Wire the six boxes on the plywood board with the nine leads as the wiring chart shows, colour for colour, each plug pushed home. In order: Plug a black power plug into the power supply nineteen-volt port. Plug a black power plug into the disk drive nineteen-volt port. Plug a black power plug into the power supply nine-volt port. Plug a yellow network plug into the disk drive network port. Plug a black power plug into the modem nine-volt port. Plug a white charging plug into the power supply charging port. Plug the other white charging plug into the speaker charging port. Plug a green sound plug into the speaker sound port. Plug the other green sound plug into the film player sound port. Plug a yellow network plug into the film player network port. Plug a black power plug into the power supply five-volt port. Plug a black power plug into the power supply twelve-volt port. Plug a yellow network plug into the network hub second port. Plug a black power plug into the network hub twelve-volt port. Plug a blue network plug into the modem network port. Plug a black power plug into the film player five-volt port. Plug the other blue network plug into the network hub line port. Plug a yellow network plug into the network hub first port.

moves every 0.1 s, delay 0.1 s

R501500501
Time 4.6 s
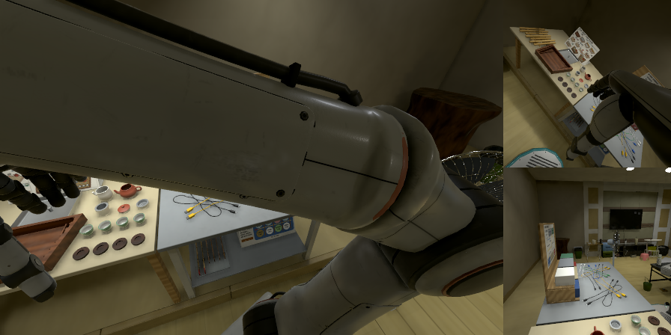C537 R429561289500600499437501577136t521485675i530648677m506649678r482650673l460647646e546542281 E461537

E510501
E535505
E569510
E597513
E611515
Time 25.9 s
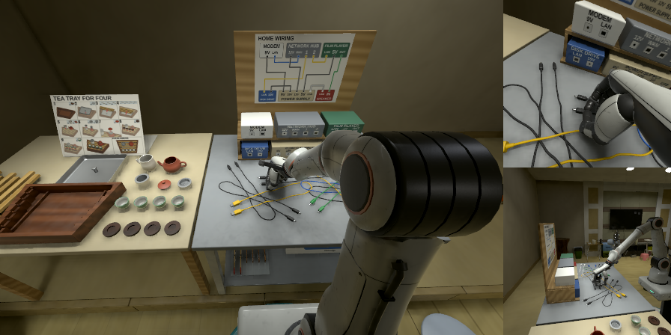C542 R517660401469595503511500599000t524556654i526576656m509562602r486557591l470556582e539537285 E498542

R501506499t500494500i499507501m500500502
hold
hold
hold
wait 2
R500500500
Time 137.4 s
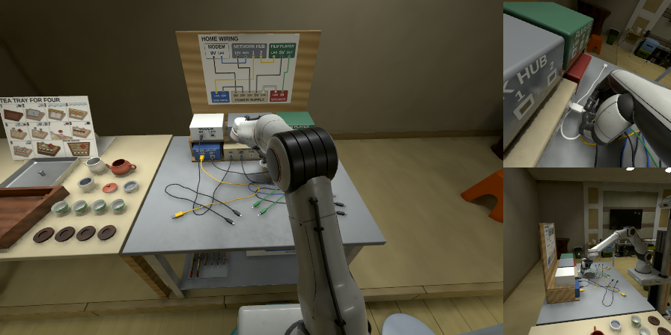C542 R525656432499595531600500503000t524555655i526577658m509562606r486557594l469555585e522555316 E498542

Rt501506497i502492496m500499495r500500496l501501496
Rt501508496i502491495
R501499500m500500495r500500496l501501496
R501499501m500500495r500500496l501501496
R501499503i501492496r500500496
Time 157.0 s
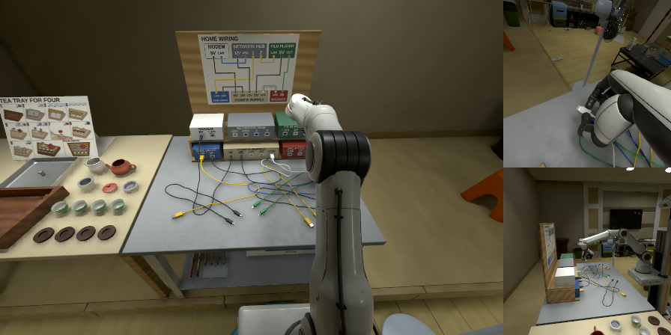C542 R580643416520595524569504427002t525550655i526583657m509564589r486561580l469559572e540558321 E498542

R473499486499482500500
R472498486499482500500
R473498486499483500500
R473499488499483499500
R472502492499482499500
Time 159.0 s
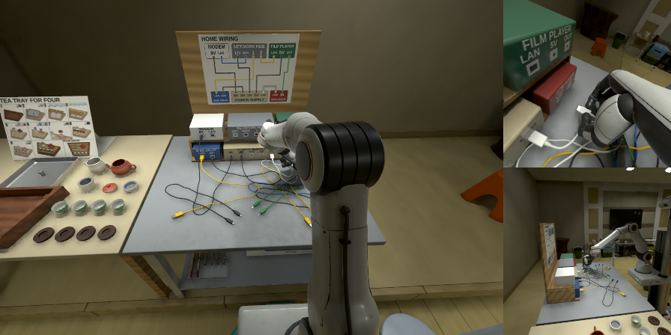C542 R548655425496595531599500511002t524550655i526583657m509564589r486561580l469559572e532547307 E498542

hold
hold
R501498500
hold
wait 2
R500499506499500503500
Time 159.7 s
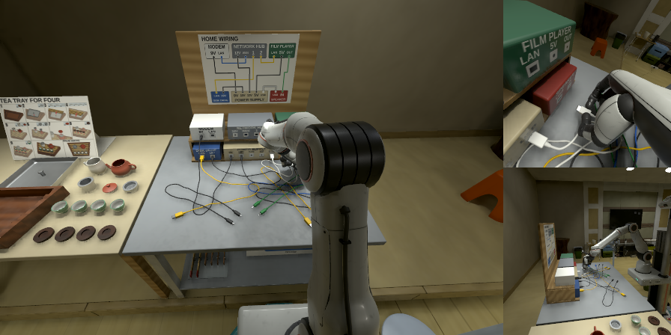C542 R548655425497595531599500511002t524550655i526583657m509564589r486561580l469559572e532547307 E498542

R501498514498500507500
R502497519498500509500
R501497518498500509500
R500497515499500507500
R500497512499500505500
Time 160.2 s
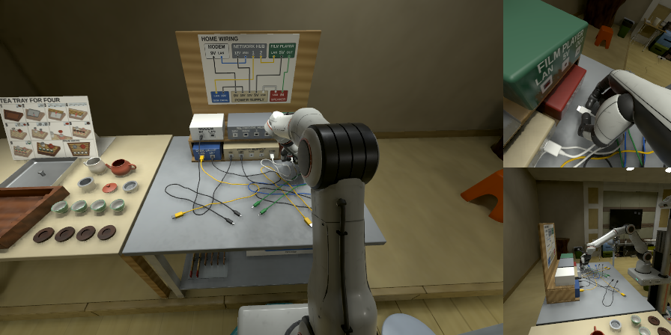C542 R547655433485595527599513510002t524550655i526583657m509564589r486561580l469559572e534550312 E498542

R501498508
R501499505
R500499504
R500498504
hold
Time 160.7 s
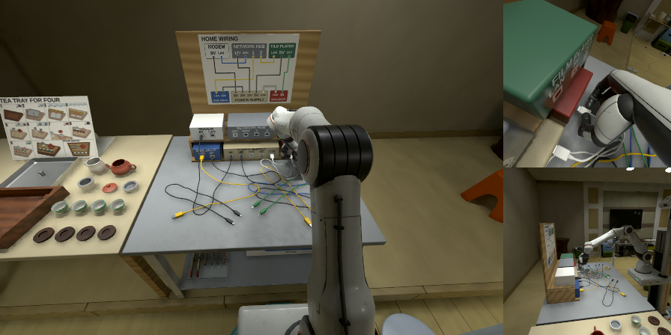C542 R547654437481595526598516511002t524550655i526583657m509564589r486561580l469559572e535553316 E498542

hold
hold
Rt502514494i502487493
Rt502515493i502486493
R500500500
R500500501
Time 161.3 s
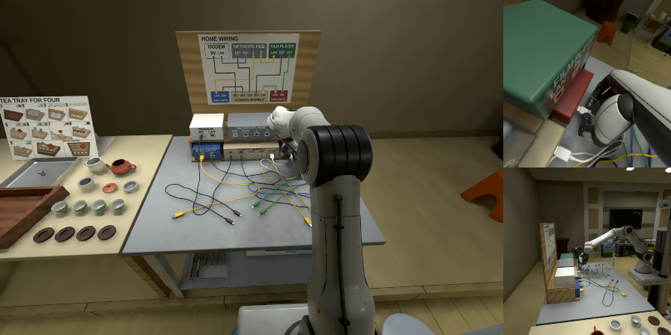C542 R547654438482595526598516511002t524551655i525583657m509564589r486561580l469559572e535553316 E498542

R500499502i503485492
R500499502
R499499503
R499499504
R499499504
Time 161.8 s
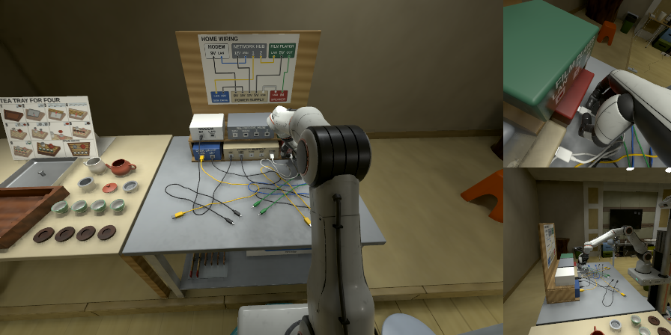C542 R547654439482595526598516510002t523551655i525583657m509564589r486561580l469559572e535554317 E498542

hold
hold
hold
R500498501t504514493i503486493
R500498500t502506497i501494497
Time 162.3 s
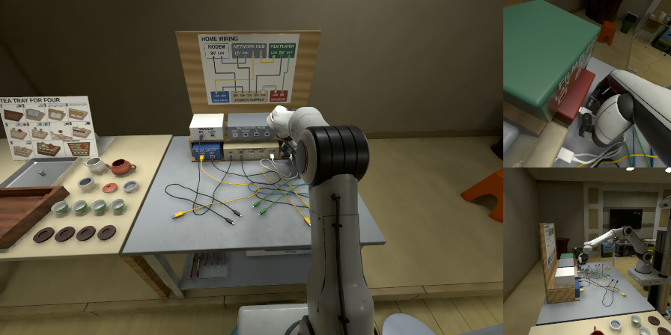C542 R547654439482595526598516510002t523551655i525583657m509564589r486561580l469559572e535554317 E498542

R500498499t500499500i499500500
R500498498i500501500
R500498492501502496500t500498500i500502500
R500500486502504491500t500497500i500503500
R499502484503505489500t500496500i499503500m500499504r500499502l500499502
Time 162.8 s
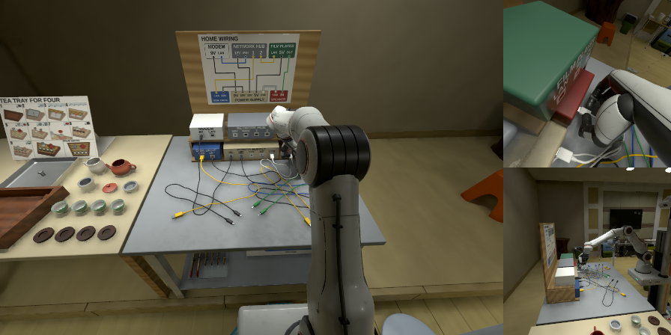C542 R547654437486595528599512509004t523549655i525584657m509564589r486561580l469559572e533553315 E498542

R499504486502505490500t501497500m500499507l501497504
R499502492501504494500m500497510r500497509l502496505
R500501496m499498510r500499506l501498507
R501500499500500499500t501500500r500499504l501499505
Rt501504500i501496500m500501506r500499507l500500506
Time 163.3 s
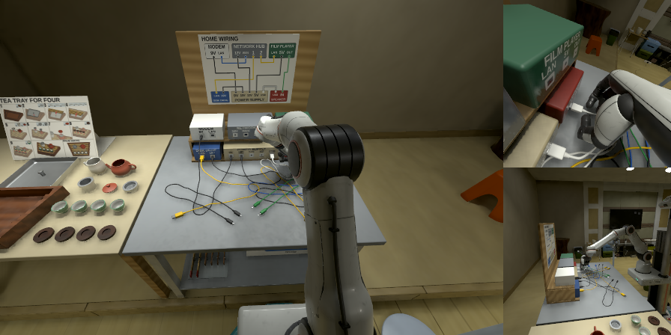C542 R547655433499595531600500503007t524546655i525587657m509561601r486558587l469555580e531553314 E498542

R500499499t501506500i501494500m500501504
hold
Rt500503500i501494499
Rt499502500i500494499
Rt499502500i500495500
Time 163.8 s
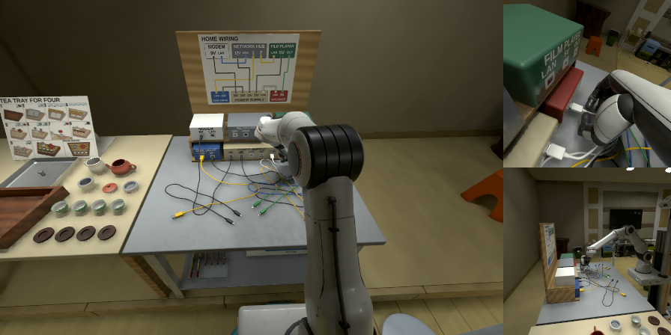C542 R547655433499595531600500503000t525551655i526581657m509562605r486557594l469555584e531553315 E498542

Rt500503500i500495500
Rt500504500i500499500
Rt500504500i500501500
R500499500t500504500
Rt500500499i500498499l501500500
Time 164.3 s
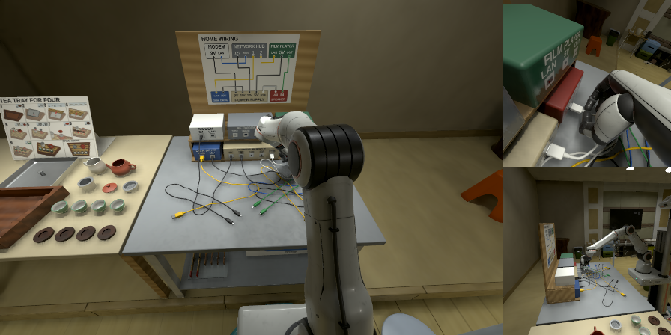C542 R547655433499595531600500503000t524556655i526577657m509562605r486557594l469555584e531553315 E498542

R500499502t501502498i501495498m500500498r500501498l501501499
R500499503i501494498m500499495r500500496l501501497
R501499503r500500496l501500496
R500499504t501504498i501495497m500500495r500500496l500500496
R500499505t501505498i501494497m500500495r500500496l500501497
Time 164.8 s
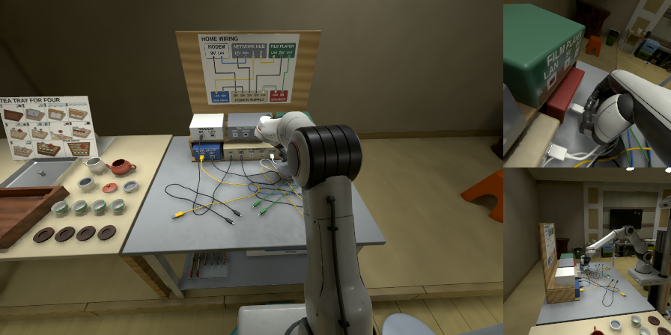C542 R547655434499595531600500503000t524556654i526576657m509561601r486557591l470556581e531553315 E498542

R500499506r500500496l501501497
R500498507t501506497i501493496m500500496r500501496l501501497
R499498508t502507497i501492496m500500496r500501496l500501497
R499499507m500500496r500501496l500501497
R499499507m500501496r499501497l500501497
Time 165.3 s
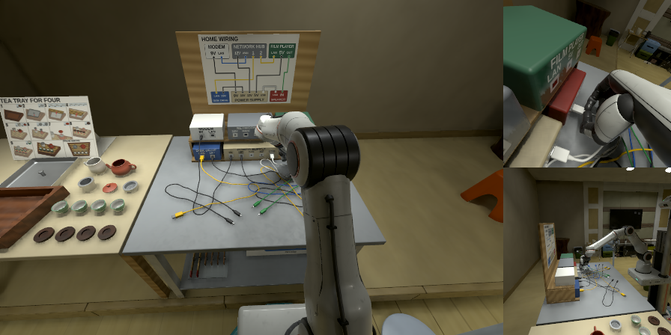C542 R547655435499595531600500502000t523556654i526577657m509562594r486558584l470558576e531554317 E498542

R500499508
R500499507t501505498i501494497r500501499
R500499503t501502499i501498499m500499501l500500501
R500499498t500499500i500501500m500499502r500500501
R500499497t500498500r500499501
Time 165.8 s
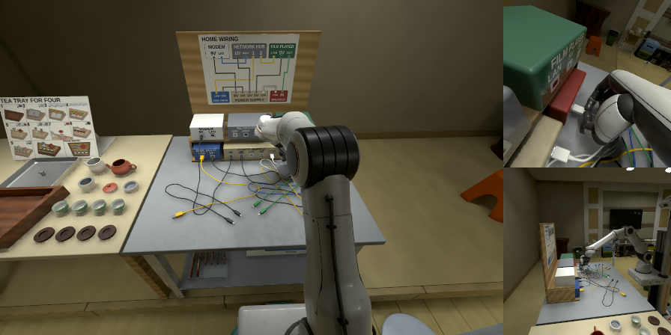C542 R548655435499595531600500502000t523556654i526577657m509562591r486559581l469558574e531554317 E498542

R500499497t500497500i500502500
Rt500497500i500503500
Rt500494500i499507500m500500502r500500502l501499501
Rm500500507r500499503l500499502
Rt501497501m500500509l501497505
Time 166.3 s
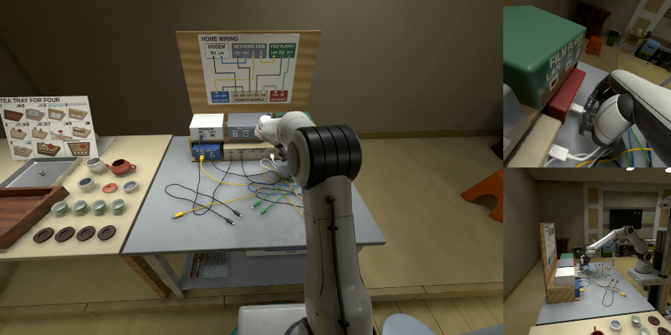C542 R547655434499595531600500503000t523551654i526582657m509562594r486558584l469558575e531553315 E498542

R500498498m500500508r499501506l501497505
R501492495t501500500m500499504r499501506l501497504
R501485490m499500503r500500506l501500502
R501482480m499501503r500500503l501500502
R501485470500499500500t500497500i500502499r500500503
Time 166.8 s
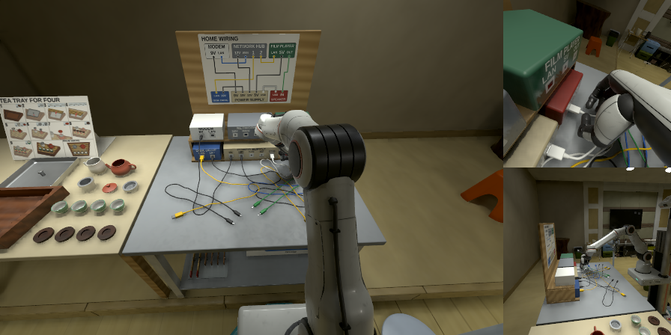C542 R548652432499595531600500503002t524549654i525585657m509561603r486558591l470554581e531551313 E498542

R502488467500493500500t500495500i499504499r500500502l500500502
R502491469499486500500
R502493472499482500500t500498500l500501502
R501493473499481500500
R500493474500481500500
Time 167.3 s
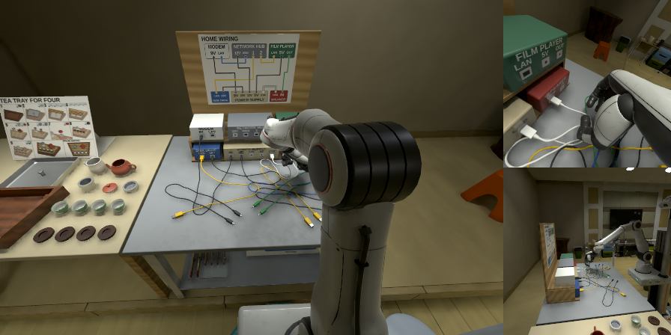C542 R548646417494595531598500521010t524544654i525589656m508562605r486557594l470555584e535540294 E498542

R497494475500481501500
R494494477500481501500
R491494478500481500500
R489495481499481500500
R488496482499481500500
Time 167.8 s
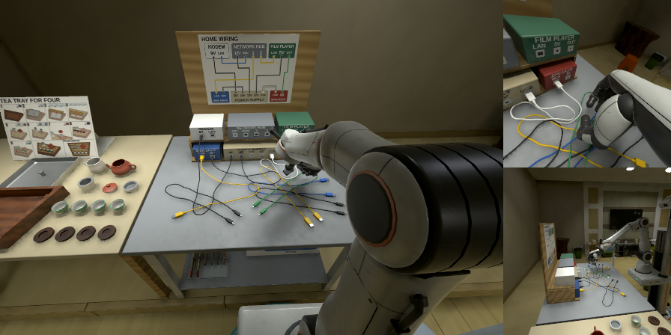C542 R545644404483595527584499555010t524545654i525589656m508562605r486557594l470555585e538535275 E498542

R486496484500481501500
R485497486500481501500
R486498489500482500500
R486498491500483500500
R487498492499484501500
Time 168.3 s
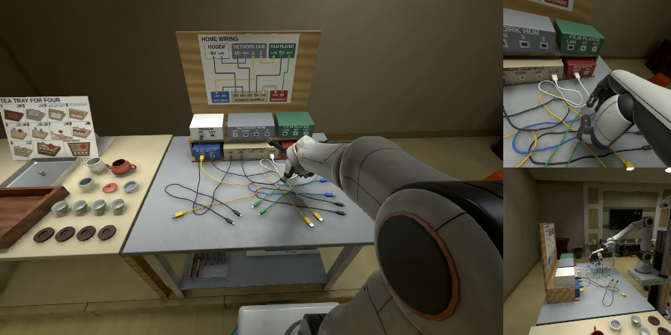C542 R537642396476595519559499581010t524545654i525589656m508562605r486557594l470555585e539533264 E498542

R488498494499485501500
R488498495500486501500
R488499495500487501500
R488499494500486501500
R488499495499486501500
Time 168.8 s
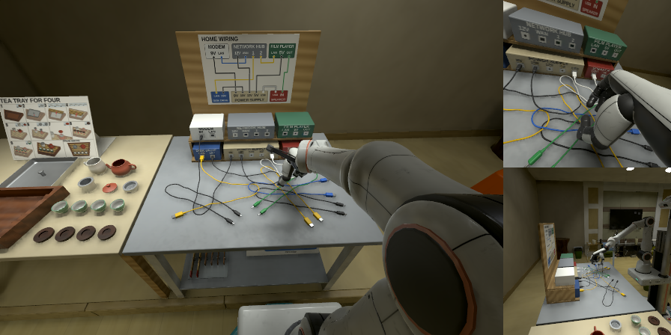C542 R529642391472595510532499595010t524545654i525589656m508562605r486557594l470555585e539533261 E498542

R487499495499485501500
R486499495499483501500
R485499495500481501500
R484499495500480502500
R485501495500481502500
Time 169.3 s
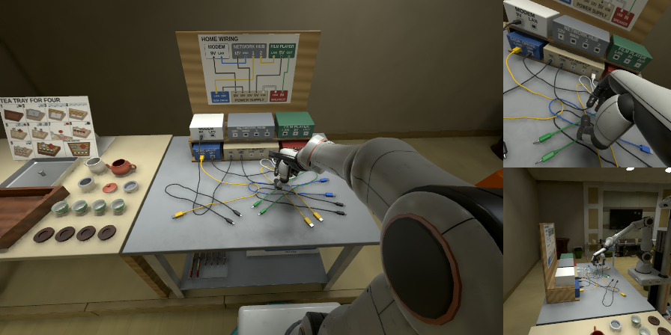C542 R522642388471596501501500600010t524545654i525589656m508562605r486557594l470555585e540533264 E498542

R486501495499480502500
R486502496499481501500
R487504496499480501500
R488505496499480502500
R490506497499480502500
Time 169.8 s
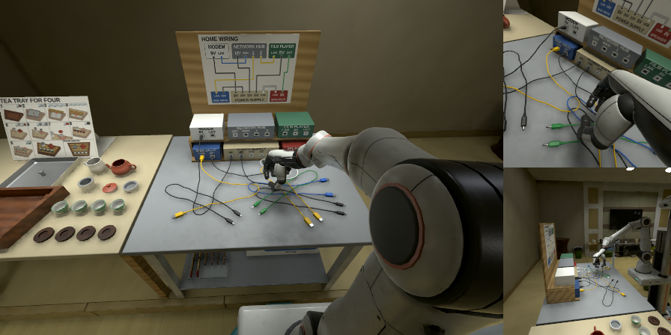C542 R515643385472596491468500595010t524545654i525589656m508562605r486557594l470555585e541534271 E498542

R492507498499481501500
R493508498499481501500
R494508499500480502500
R496508499500481502500
R497507500499481501500
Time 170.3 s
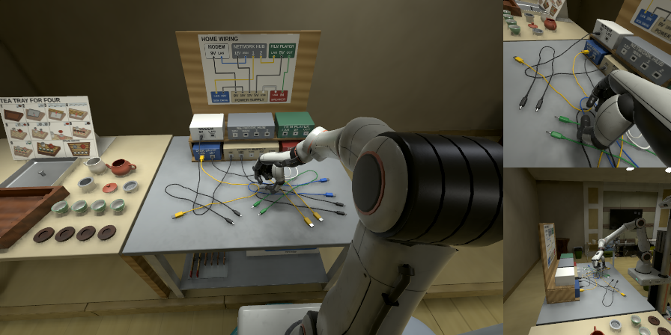C542 R511647383477595481436500577010t524545654i525589656m508562605r486557594l470555585e542537284 E498542

R498506500499481500500
R498506500499481501500
R499505500499481501500
R500503500499488500500
hold
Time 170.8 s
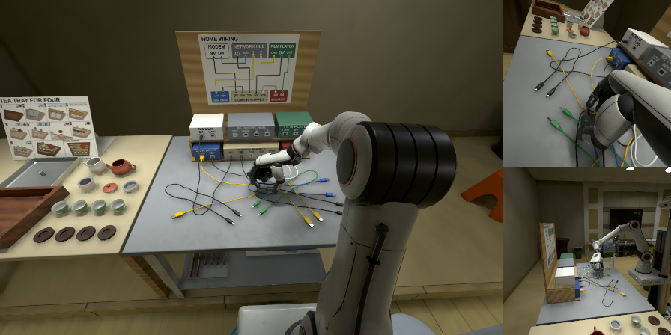C542 R511651383486595473412500547010t524545654i525589656m508562605r486557594l470555585e543543299 E498542

hold
hold
R495503493500500500500
R491508485499499499500
R489512481
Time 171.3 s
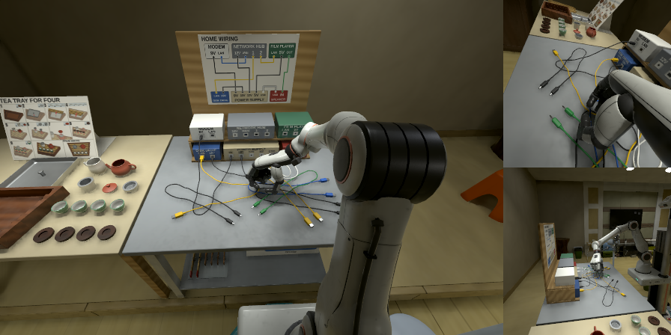C542 R509652381486595472411500546010t524545654i525589656m508562605r486557594l470555585e543542299 E498542

R489514482499499498500
R492516486
R495515491
R498513495500499500500
R500510498
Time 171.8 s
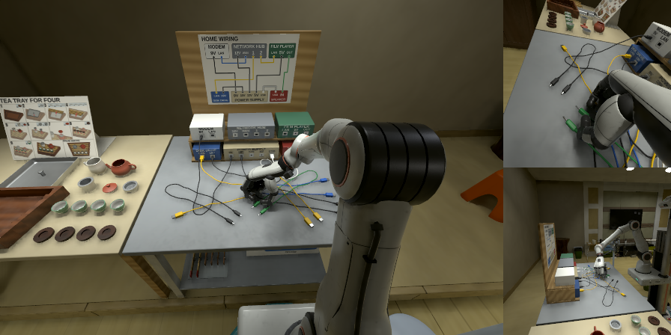C542 R505660374489595471410503544010t524545654i525589656m508562605r486557594l470555585e541542297 E498542

hold
R501501499
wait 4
R500500499
hold
R500500499
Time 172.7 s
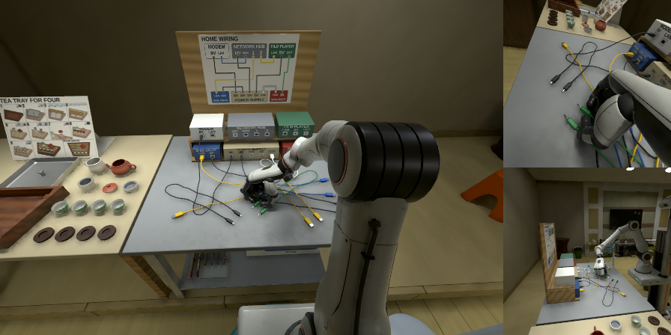C542 R505663374489595471410503544010t524545654i525589656m508562605r486557594l470555585e541542299 E498542

R501500499
R500501500500501500500
R499501501501504501500
R498500502501507502500
R498500503501509502500
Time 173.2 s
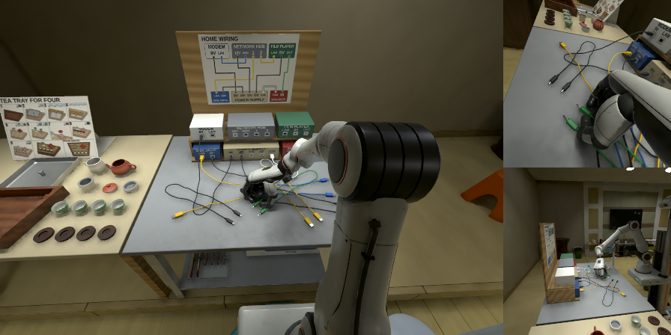C542 R504663375486595472413502549009t524545654i525588656m508562605r486557594l470555585e541542298 E498542

R497500503502509502500t500504501i500498501
R498500501501506501500t500506500i500496500
Ri500496500
Ri501495500
Rt500502500i501495500
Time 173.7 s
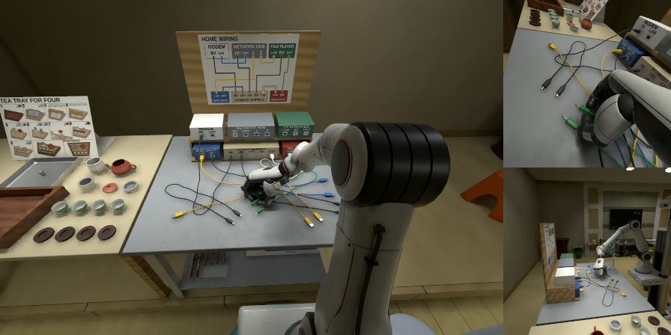C542 R503663376483595474417500556002t524550654i525585656m509562605r486557594l470555585e541541296 E498542

Rt500502500i500495500
Rt500499500i500499500
Rt500502499i500497499m500500498r500500498l500500498
Rt501504498i501495498m500500495r500500496l501501496
Rr500500496
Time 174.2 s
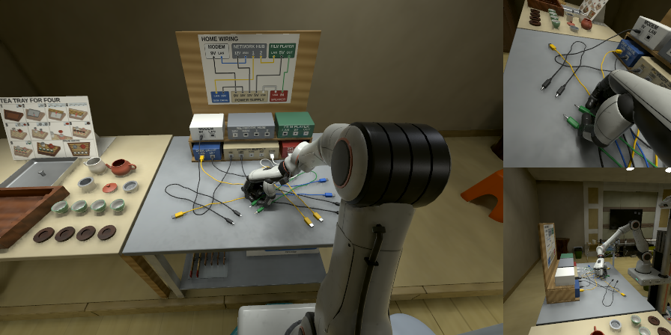C542 R503663376483595474417500556000t524550654i526581656m509562603r486557592l470556583e541541296 E498542

R500494499t501506498i501495497m500500495r500500496l501501496
R500488499t500504499i500497499m500500496r500500496l501501497
R501485499501504500500t500503499i500498499m500500496r500500496l501501497
R501487499500510500500m500500496r500501496l500501497
R501488499500515500500t501503499m500500496r500501496l500501497
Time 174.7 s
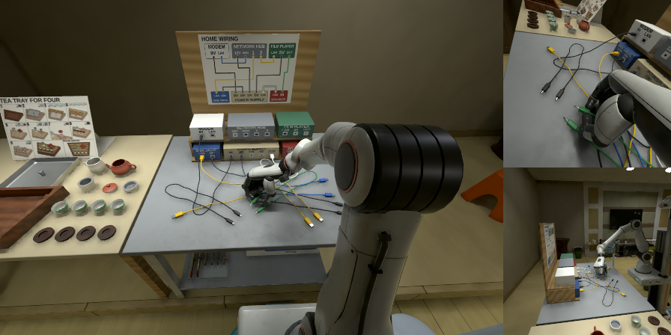C542 R503658376481595475422500562000t524551654i526581656m509562596r486558586l470557577e541539291 E498542

R502489499500517500500t501504499i500496499m500501496r499501496l500501497
R503489498500518499500t501505498i501496498m500501497r499501497l500501497
R503488499500519499500t501506498i501495498m500501497r499501497
R504486500500519499500t501506497i501495497m500501497r500502498l500501498
R506485500500519499500t502507497i501494497r500502498
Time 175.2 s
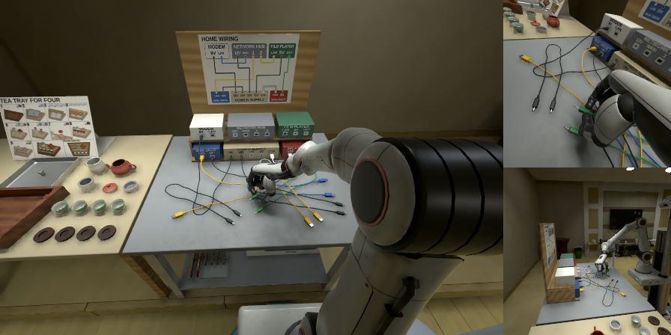C542 R504653376474595481444501583000t524551654i526580656m509563591r486559581l469559573e540536280 E498542

R508485501500519499500
R509486502500520500500
R512487503500519500500
R514488504500519499500
R516490506500518499500
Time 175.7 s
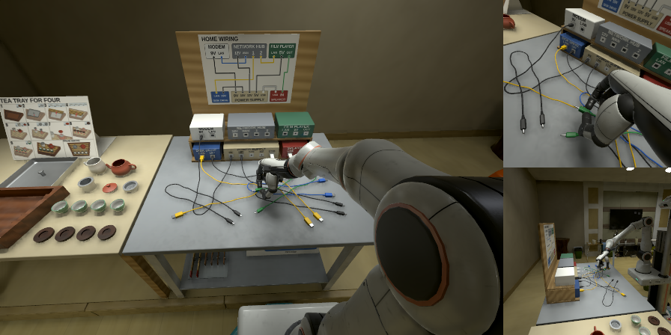C542 R509646378469595491478502598000t524551654i526580656m509564589r486560580l469560572e540534265 E498542

R518492506500519499500
R521495507500519499500
R522497508499519499500
R522499508499519499500
R523499509500519499500
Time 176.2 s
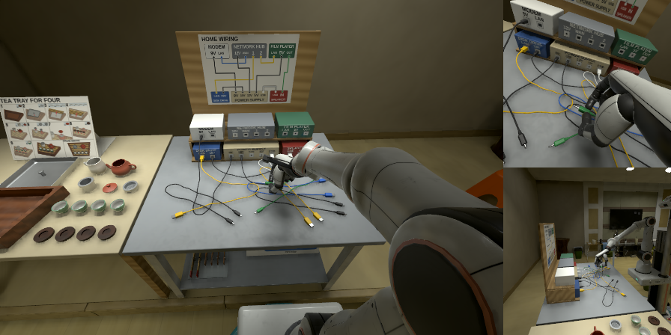C542 R519643383467594501514504599000t524551654i526580656m509564589r486560580l469560572e539533258 E498542

R524500509500519498500
R525500509499519498500
R525500509499518499500
R527500510499519499500
R528500510499519499500
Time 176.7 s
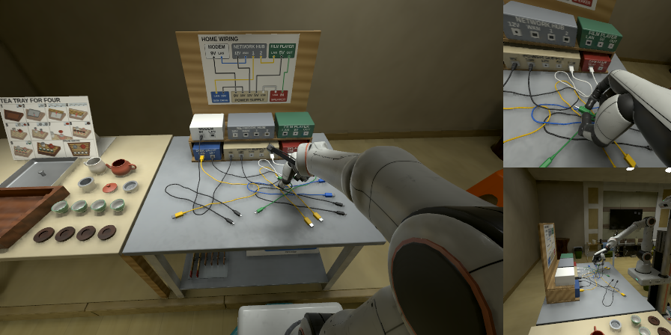C542 R532643388469594511548506588000t524551654i526580656m509564589r486560580l469560572e539533259 E498542

R528500511499519499500
R528501512499519499500
R529501514499520498500
R528503516499520498500
R526504519500519499500
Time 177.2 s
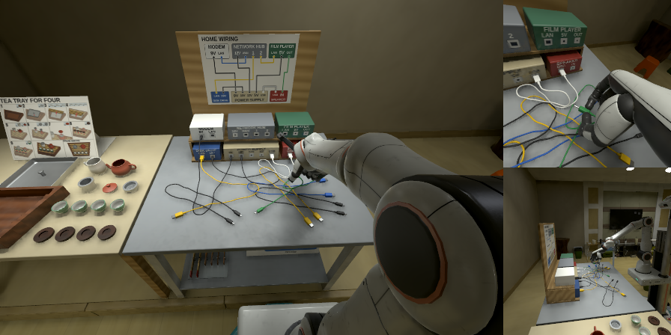C542 R548644397475595520578507562000t524551654i526580656m509564589r486560580l469560572e540534268 E498542

R524507523500519499500
R521509526499520499500
R517511528499520499500
R513513530500519499500
R509515531500519499500
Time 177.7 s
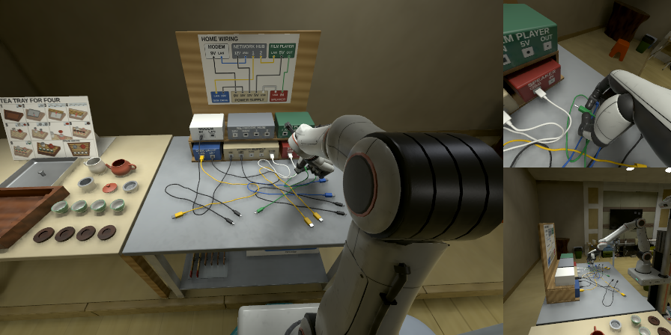C542 R558649411482595527595509531000t525551654i526580656m509564589r486560580l469560572e540538288 E498542

R505516532500519499500
R502513528500514499500
R501511521500508499500
R501506512501503499500
R500502504
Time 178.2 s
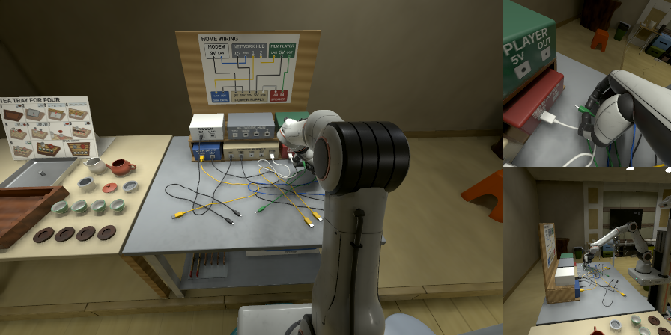C542 R560656424489595529599508509000t525551654i526580656m509564589r486560580l469560572e538545304 E498542

Rt500507497i501494498r500501499
Rt500504498i501497499
Rt500503499i500498500m500500501
R500499504498501501500m500500502r500500501l501499501
R501498511495501503500r500499502l501499502
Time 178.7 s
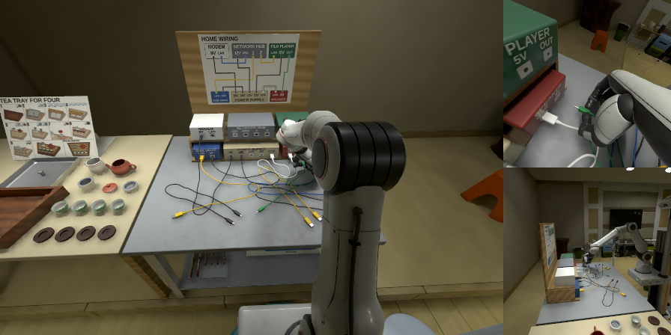C542 R560656425490595530599508510000t524551654i526581657m509564590r486561579l469560572e538546306 E498542

R501499517493501504500i501496498
R501499518492501504500t501504498r499500500
R500499516494501503500t501505497i501495497m500500499r499501499l500500499
R500498512496501502500t501506497i501494497r499501498l500501499
R500499508t500507497
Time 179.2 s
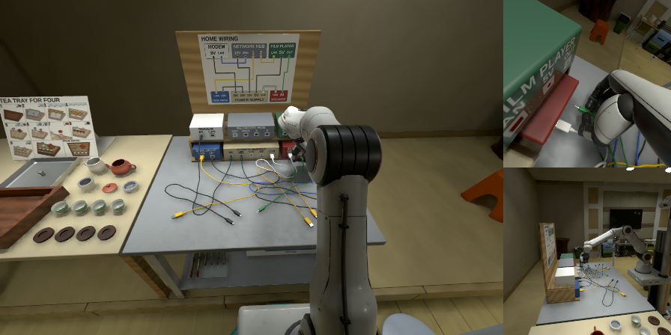C542 R559656433484597517599515505000t524551654i526580656m509564590r485561581l469559573e539555318 E498542

R501499506500500501500i501493497m500500499
R500499504i501494497l500500499
R500499503t501504498i501496498
R500499503t501503499i501498499l501500500
Rm500500502r500500501l501499501
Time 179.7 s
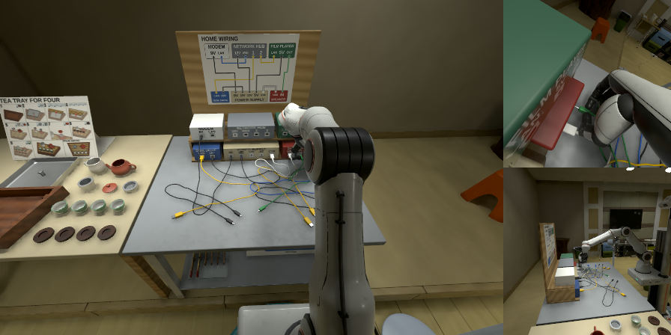C542 R559656436483597517599516505000t524551654i526580656m509564589r485561580l468559572e539557320 E498542

Ri500497499l501499502
Rm500500502r500499502l501499502
hold
hold
Ri501496498m500499501
R500499499t500506498i501494497m501500500r500501499l501500499
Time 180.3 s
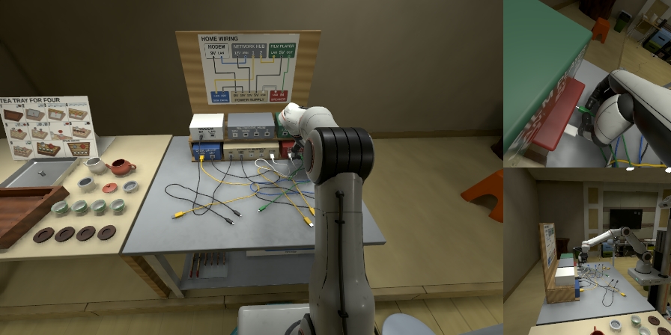C542 R559656436483597517599516505000t524551654i526581657m509564591r485560582l469558574e539557320 E498542

Rm500500499r500501498l500501499
R500499500t501506498i501494497m500501498
R500499502r500501498l500501499
R499499503
R499499503m500500499
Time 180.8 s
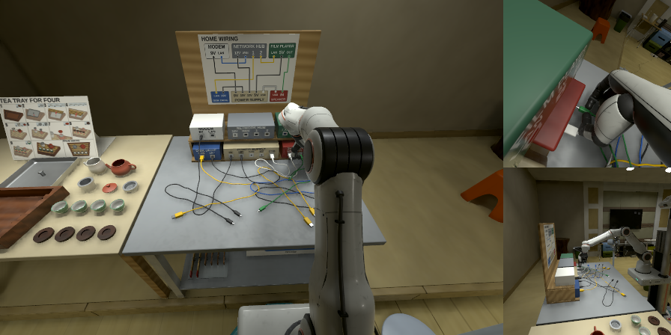C542 R559656437483597517599516505000t524552654i526580656m509564590r486561580l468559573e539557320 E498542

R499499504t501507497i501492497
R500499505t502509496i502491496
R500499504t502510496i502490495
R500499504t502512495i502489494
R499499505t502513494i502488493
